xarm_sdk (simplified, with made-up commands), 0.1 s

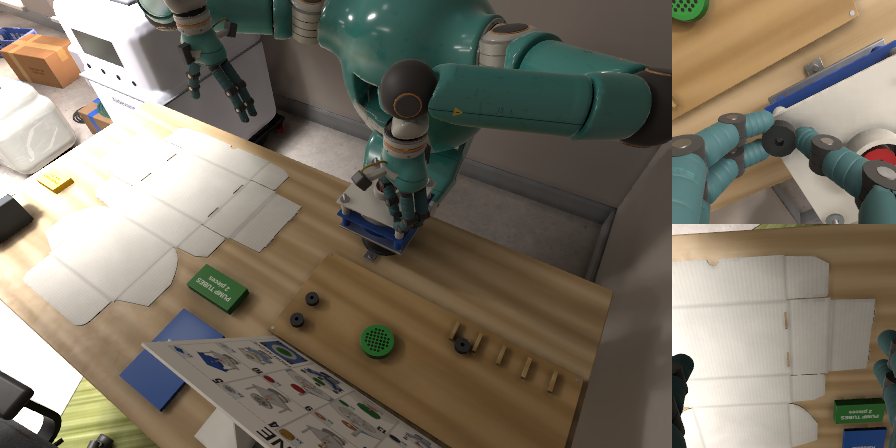R 438 -220 957, 0 0 -100, 0 100 0, 126, tips 0 -75 146, 12 74 147, -12 74 147. L 470 202 888, 0 0 -100, -52 -86 0, 14, tips 0 15 145, 12 -15 146, -12 -17 146. Base. Camera 882 392 1406, -51 -40 -77, -55 83 -7
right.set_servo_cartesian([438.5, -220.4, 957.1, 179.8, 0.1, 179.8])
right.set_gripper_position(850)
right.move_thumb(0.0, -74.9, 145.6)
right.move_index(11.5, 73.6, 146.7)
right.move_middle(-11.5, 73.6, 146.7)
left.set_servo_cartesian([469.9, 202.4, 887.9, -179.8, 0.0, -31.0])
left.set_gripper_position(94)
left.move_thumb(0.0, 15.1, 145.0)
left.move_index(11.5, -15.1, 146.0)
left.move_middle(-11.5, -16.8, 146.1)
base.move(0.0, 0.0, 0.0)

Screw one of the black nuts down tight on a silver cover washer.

right.set_servo_cartesian([438.6, -220.2, 957.3, 179.8, 0.1, 179.8])
left.set_servo_cartesian([469.5, 203.3, 888.9, -179.8, 0.0, -58.5])
left.set_gripper_position(2)
left.move_thumb(0.0, 0.1, 139.0)
left.move_index(11.5, -5.1, 142.0)
left.move_middle(-11.5, -5.7, 142.2)
base.move(0.0, 0.1, 0.0)
